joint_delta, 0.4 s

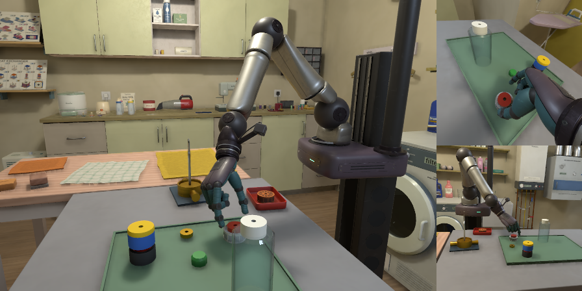R joints -3 44 33 104 55 11 -64, 459 354 889, -27 30 -92, 74 67 0, 46, tips 15 5 125, 15 88 126, 6 43 74, -10 40 66, -22 40 59. Torso joints 664. Base. Camera 549 941 1187, -9 -97 -22, -100 10 0

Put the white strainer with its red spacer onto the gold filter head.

R542556554502500453452501t500500500i500501500m500500499r500500500l500500500 B500500500
